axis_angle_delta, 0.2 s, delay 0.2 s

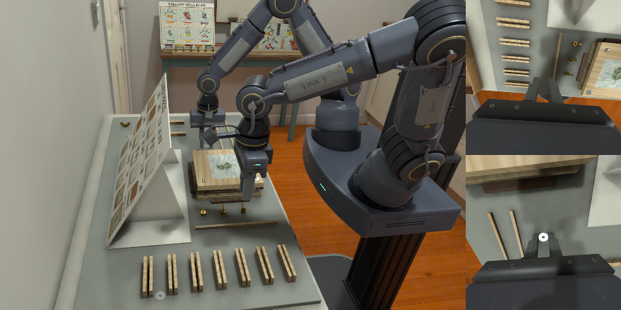R 478 -223 24, 0 0 -100, 100 0 0, 19. L 446 211 160, 1 0 -100, 0 -100 0, 20. Base. Camera 619 835 656, -18 -83 -53, -98 17 7

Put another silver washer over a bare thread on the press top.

right position: -0.1 0.2 1.8; rotation: 0.52 -0.80 0.30 0.2; gripper: 0.0
left position: 0.0 0.0 0.0
base: 0.0 0.0 0.0
